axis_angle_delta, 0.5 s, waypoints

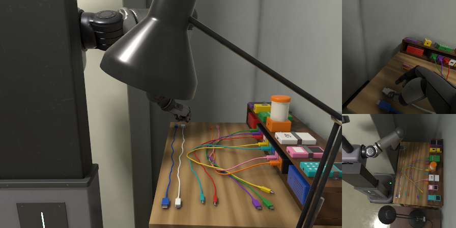R 342 -392 38, 58 -7 -81, -12 -99 0, 12, tips 13 22 105, 13 57 106, 5 36 62, -9 34 55. Base. Camera -808 -349 392, 96 1 -28, 0 -100 -1

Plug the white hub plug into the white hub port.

position: 0.0 0.0 -2.5; gripper: 1.2; thumb: 0.0 0.0 0.0; index: 0.0 0.0 0.0; middle: 0.0 0.0 0.0; ring: 0.0 0.0 0.0
base: 0.0 0.0 0.0
